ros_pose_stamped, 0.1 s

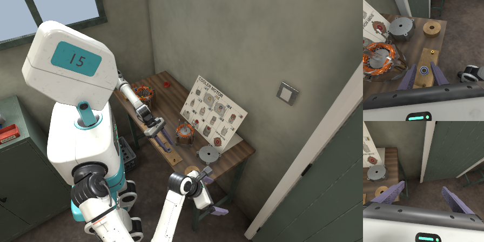R 490 -297 1021, 61 3 -79, 4 -100 0, 128. L 386 132 835, 40 -44 -80, -74 -67 0, 48. Camera 243 -632 1891, 19 65 -73, 96 -28 0
right_pose: {position: {x: 0.4898, y: -0.2967, z: 1.0214}, orientation: {x: -0.947, y: -0.021, z: -0.321, w: 0.006}}
right_gripper: {position: 0.1280}
left_pose: {position: {x: 0.3864, y: 0.1320, z: 0.8351}, orientation: {x: 0.868, y: -0.383, z: 0.288, w: 0.127}}
left_gripper: {position: 0.0479}

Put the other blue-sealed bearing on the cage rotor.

right_pose: {position: {x: 0.4897, y: -0.2970, z: 1.0213}, orientation: {x: -0.947, y: -0.021, z: -0.321, w: 0.006}}
left_pose: {position: {x: 0.3867, y: 0.1329, z: 0.8339}, orientation: {x: 0.868, y: -0.383, z: 0.288, w: 0.127}}
